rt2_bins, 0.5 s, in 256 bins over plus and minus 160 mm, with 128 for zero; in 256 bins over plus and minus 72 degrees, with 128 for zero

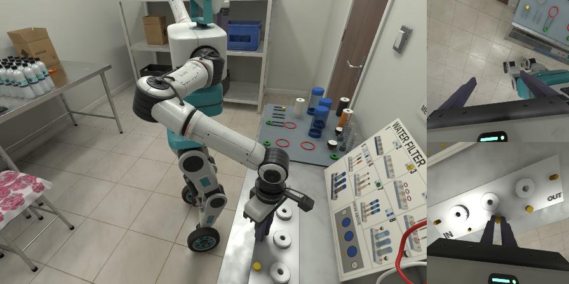R 109 -653 47, 0 0 -100, -85 -53 0, 17. L 224 297 377, 0 0 -100, 0 -100 0, 128. Base. Camera -80 -976 633, 15 79 -59, 98 -20 -3

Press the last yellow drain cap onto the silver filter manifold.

0 128 128 128 128 128 128 196 128 128 128 128 128 128 0 128 128 128
